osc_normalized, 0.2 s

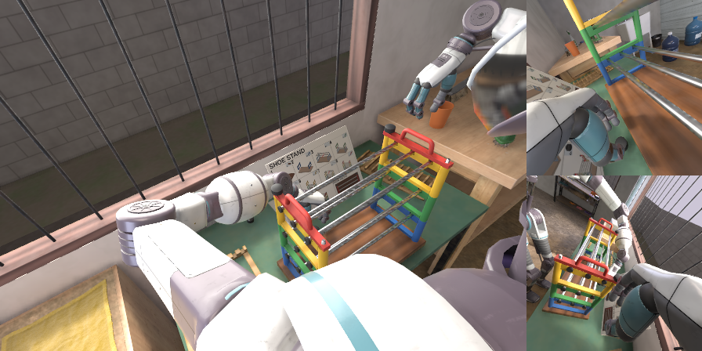R 588 -418 433, 0 -1 -100, 7 100 -1, 38, tips 21 29 153, 34 87 155, 9 88 154. L 595 -41 69, -15 -2 -99, -13 99 0, 38, tips 21 -29 153, 33 -87 154, 9 -87 154. Base. Camera 12 253 918, 73 -16 -67, -32 -94 -13

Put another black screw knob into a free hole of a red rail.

[0.000, 0.000, 0.000, 0.000, 0.000, 0.000, 0.37, 0.000, 0.000, 0.000, 0.000, 0.000, 0.000, 0.000, 0.000, 0.000, 0.000, 0.006, -0.005, 0.000, 0.000, 0.000, 0.37, 0.000, 0.000, 0.000, 0.000, 0.000, 0.000, 0.000, 0.000, 0.000, 0.000, 0.000, 0.000]
